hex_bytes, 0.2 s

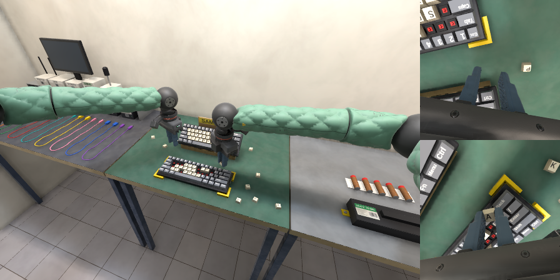R 50 510 535, 0 100 0, 55 0 -84, 16. L -167 506 663, 0 100 -1, -71 1 71, 28. Camera 577, 0 60 80, 100 0 0

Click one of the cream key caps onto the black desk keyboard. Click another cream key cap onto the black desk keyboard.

6066FA7D67F980D66EFFF82AA588277FB7FE946BED
